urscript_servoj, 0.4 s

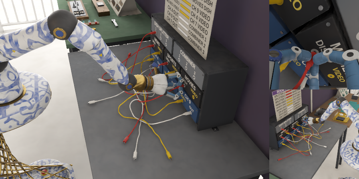R joints 28 58 14 93 -24 -41 61, 773 -157 954, 96 -1 -28, 14 -87 48, 7, tips 0 -14 132, 6 3 127, -12 7 132. Torso joints 570. Base. Camera 315 -970 1628, 23 76 -60, 96 -30 -1
servoj([0.4898, 1.0062, 0.2380, 1.6181, -0.4199, -0.7199, 1.0660])
rq_move(242)
set_thumb([0.000, -0.014, 0.132])
set_index([0.006, 0.003, 0.127])
set_middle([-0.012, 0.007, 0.132])
set_torso([0.570])
set_base([0.000, 0.000, 0.0000])

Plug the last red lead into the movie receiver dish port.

servoj([0.4803, 0.9925, 0.2118, 1.6580, -0.4189, -0.7591, 1.0776])
rq_move(234)
set_thumb([0.000, -0.017, 0.132])
set_index([0.009, 0.004, 0.127])
set_middle([-0.014, 0.008, 0.132])
